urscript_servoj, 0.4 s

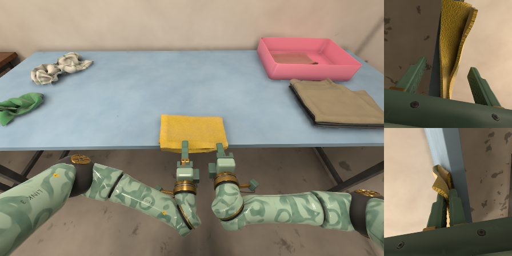R joints 48 31 -92 117 -9 -107 38, 481 -96 17, 98 0 -21, -21 -1 -98, 6. L joints 64 10 -118 99 14 -136 73, 479 23 3, 100 2 -2, 2 -3 100, 68. Torso joints 256. Base. Head 0 50. Camera 178 0 486, 64 0 -77, 0 -100 0
servoj([0.8329, 0.5491, -1.6124, 2.0452, -0.1507, -1.8729, 0.6614]) # right
rq_move(240) # right
servoj([1.1191, 0.1786, -2.0662, 1.7240, 0.2513, -2.3780, 1.2804]) # left
rq_move(98) # left
set_torso([0.256])
set_base([0.000, 0.000, 0.0000])
set_head([-0.0017, 0.8719])

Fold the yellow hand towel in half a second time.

servoj([0.8332, 0.5494, -1.6120, 2.0464, -0.1496, -1.8734, 0.6603]) # right
servoj([1.1509, 0.1876, -2.0580, 1.7401, 0.2654, -2.3521, 1.2599]) # left
rq_move(143) # left
set_base([0.000, 0.000, -0.0001])
